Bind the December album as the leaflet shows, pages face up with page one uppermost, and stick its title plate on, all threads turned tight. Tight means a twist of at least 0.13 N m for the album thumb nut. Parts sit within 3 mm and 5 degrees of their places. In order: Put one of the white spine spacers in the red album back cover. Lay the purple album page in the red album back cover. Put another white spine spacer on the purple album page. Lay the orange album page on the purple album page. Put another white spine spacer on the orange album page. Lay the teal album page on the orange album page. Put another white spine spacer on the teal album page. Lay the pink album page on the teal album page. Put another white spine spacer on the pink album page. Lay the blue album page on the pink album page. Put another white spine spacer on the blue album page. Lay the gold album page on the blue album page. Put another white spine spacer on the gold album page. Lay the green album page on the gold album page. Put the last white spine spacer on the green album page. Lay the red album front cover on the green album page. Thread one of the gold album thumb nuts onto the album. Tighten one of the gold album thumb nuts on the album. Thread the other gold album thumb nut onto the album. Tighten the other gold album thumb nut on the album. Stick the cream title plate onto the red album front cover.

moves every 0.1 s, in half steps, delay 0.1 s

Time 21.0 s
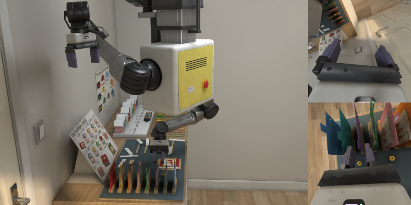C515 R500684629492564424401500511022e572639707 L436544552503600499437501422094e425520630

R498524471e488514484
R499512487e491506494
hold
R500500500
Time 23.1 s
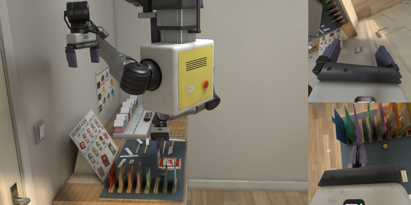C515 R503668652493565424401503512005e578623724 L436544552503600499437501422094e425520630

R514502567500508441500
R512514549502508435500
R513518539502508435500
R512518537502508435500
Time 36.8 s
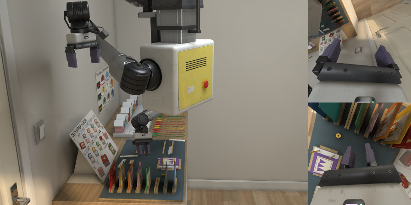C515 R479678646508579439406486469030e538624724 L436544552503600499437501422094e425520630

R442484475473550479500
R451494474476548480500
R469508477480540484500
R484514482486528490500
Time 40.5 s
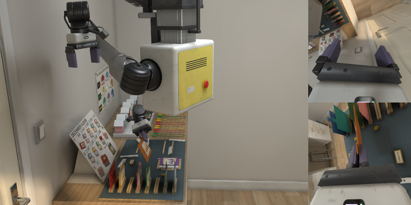C515 R486669669522562424417552519005e549616732 L436544551503600499437501422094e425520630

R557516535503508434500e496490505
R556516533502508435500e496492505
R556514533502508435500
R556516533502508435500
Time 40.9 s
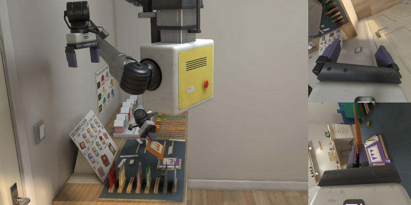C515 R498673676543547423451584524005e548615733 L436544552503600499437501422094e425520630

R554516532503508437500
R551522532502508440500
R545532526502506447500
R528540515500504467500
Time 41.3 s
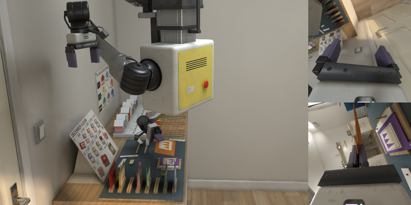C515 R509676683554526420493596527005e548617732 L436544552503600499437501422094e425520630

R510542505
R503528501
R500512500
hold
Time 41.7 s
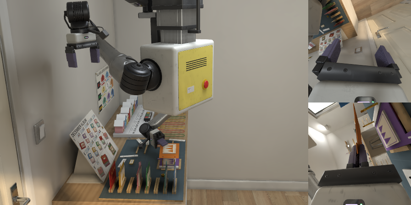C515 R511683684556521420503596527005e546620729 L436544551503600499437501422094e425520630

hold
R497500499
R496502500501500497500
R496506500
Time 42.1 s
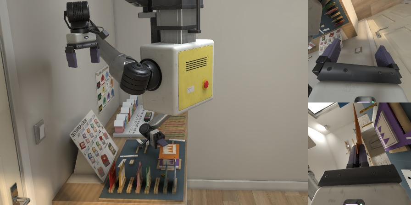C515 R511684684556521420504596527005e546620729 L436544552503600499437501422094e425520630

R497508499
R500510500
R500510500
R500510500
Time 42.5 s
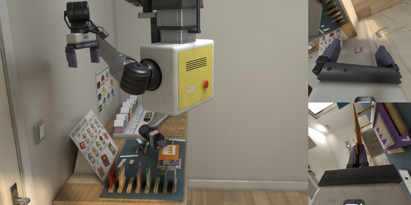C515 R510685684556520420504596527005e545621728 L436544552503600499437501422094e425520630

R500512500
R500522500
R500532500
R502536499
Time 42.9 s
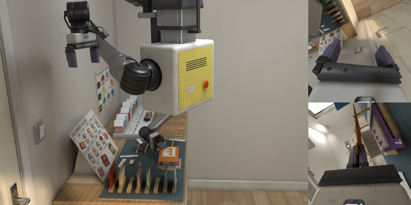C515 R510690684556520420504596527005e543624726 L436544552503600499437501422094e425520630

R502534499
R500522500
hold
hold
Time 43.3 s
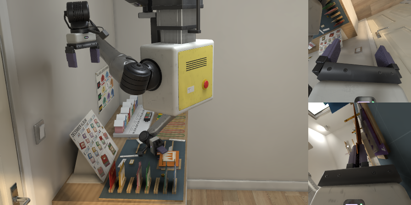C515 R510694684556520420504596527005e541626723 L436544552503600499437501422094e425520630

hold
R500500500500500500515
hold
hold
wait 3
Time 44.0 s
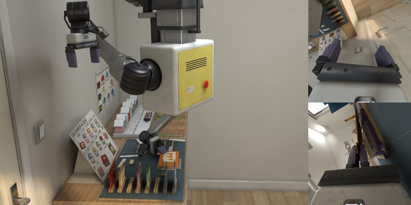C515 R510694684556520420504596527016e541626723 L436544552503600499437501422094e425520630

hold
hold
R499498513500500500522
R496498531
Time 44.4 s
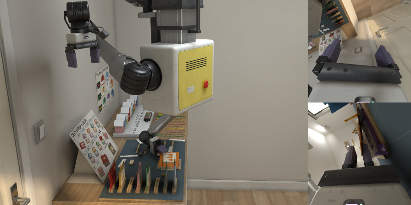C515 R510694685556520420504596527028e541626723 L436544551503600499437501422094e425520630

R493498549
R490496556501498502500
R479490542506494510500
R460478516513484525500
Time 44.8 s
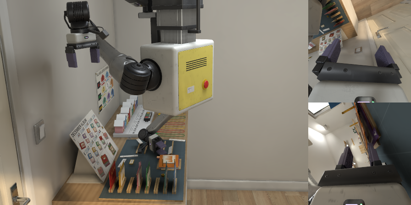C515 R508693695557523421501596529042e538624724 L436544552503600499437501422094e425520630

R442476494520476539496e479462527
R428480484524472546500e470462524
R422490481525470548500
R415498478525470548500
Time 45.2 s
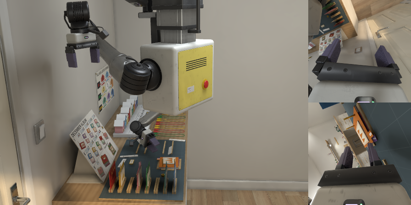C515 R494690693559552438467585540038e533617729 L436544552503600499437501422094e425520630

R413504479525470548500
R411506478526470549500
R411508478526470549500
R409506479525470548500
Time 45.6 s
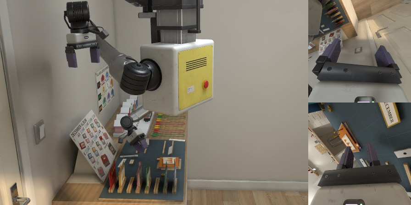C515 R476691688546580463432559543038e523614727 L436544552503600499437501422094e425520630

R407504480525470548500e449484487
R407504480526470549500
R413508482525470548500
R426516483524472546500
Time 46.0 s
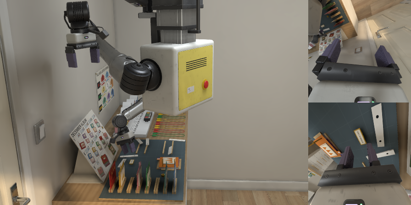C515 R457692684521597487409524533038e513612724 L436544552503600499437501422094e425520630

R448524488520478539500
R475528497515484528500
R494524502510490515500
R499512503504496507500
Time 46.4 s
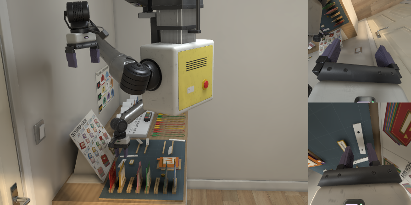C515 R450697683501600500402501522038e511614721 L436544552503600499437501422094e425520630

hold
hold
hold
hold
R501522502500500500492
